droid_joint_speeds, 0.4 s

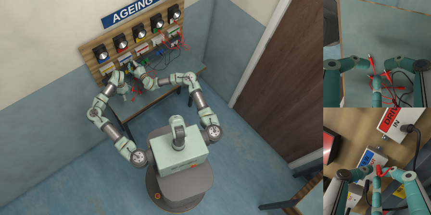R joints 95 6 -112 79 12 -64 -48, 751 83 1019, 95 31 0, 0 0 -100, 18, tips 0 -18 147, 10 12 145, -15 8 147. L joints 94 32 -88 80 -126 116 67, 576 201 899, 0 0 -100, 53 85 0, 30, tips 0 23 133, 20 -11 133, -20 -12 133. Torso joints 264. Base. Camera -291 160 2298, 44 -12 -89, -32 -95 -3

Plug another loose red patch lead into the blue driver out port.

[0.00, 0.02, 0.01, 0.06, 0.01, -0.04, 0.00, 0.82, 0.000, 0.000, 0.000, 0.014, -0.015, 0.001, 0.000, 0.000, 0.000, 0.00, 0.00, 0.00, 0.00, 0.00, 0.00, 0.00, 0.79, 0.000, 0.000, 0.000, 0.000, 0.000, 0.000, 0.000, 0.000, 0.000, 0.000, 0.000, 0.000, 0.000]
